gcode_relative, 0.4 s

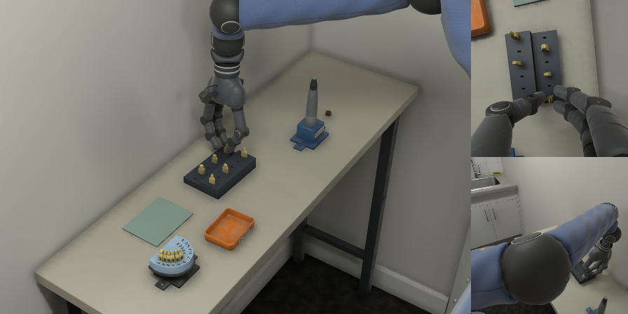R 905 -137 53, -11 13 -99, 99 4 -10, 12, tips 0 -18 177, 15 17 178, -15 17 178. Base. Camera -181 796 1126, 59 -52 -62, -67 -75 0

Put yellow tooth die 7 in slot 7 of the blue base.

G91 G1 X0.0 Y-1.1 Z-8.2 A0.0 B0.0 C0.0 S12.2
